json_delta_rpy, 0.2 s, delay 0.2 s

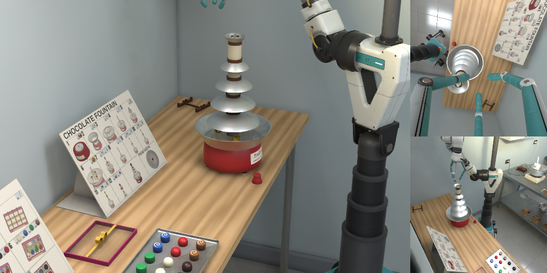R 414 -386 597, 2 -9 -100, 28 -95 9, 43, tips 0 -28 199, 24 14 200, -24 14 200. Base. Camera 1644 1299 1078, -53 -74 -42, -82 58 0

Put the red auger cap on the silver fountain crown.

{"arm": {"position": {"x": 0.0, "y": 1.5, "z": 0.4}}, "base": {"forward": 10.0, "left": 55.8, "turn_left": -1.6}}
